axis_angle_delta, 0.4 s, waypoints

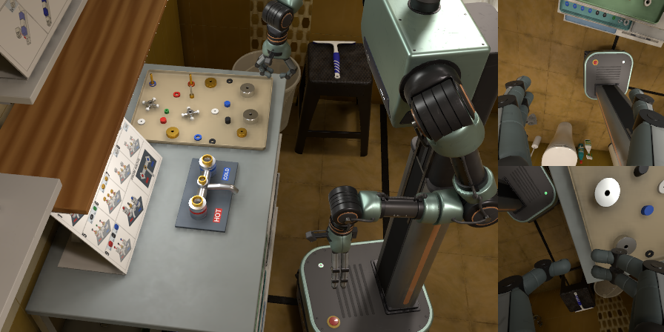R 302 -398 986, -1 -1 -100, 89 -45 0, 24, tips 0 -21 129, 12 20 131, -12 20 131. L 243 252 922, -1 -2 -100, -7 -100 2, 126, tips 0 75 145, 12 -74 147, -12 -74 147. Base. Camera 552 1034 2244, -7 -64 -76, -99 12 -1

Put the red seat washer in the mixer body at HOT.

right position: -0.5 -0.5 0.0; rotation: 0.99 -0.09 -0.07 0.2; gripper: 2.4; thumb: 0.0 0.0 0.0; index: 0.0 0.0 -0.1; middle: 0.0 0.0 -0.1
left position: -0.2 -0.4 0.1; rotation: 0.86 -0.50 -0.01 0.3
base: -2.1 -5.2 10.6
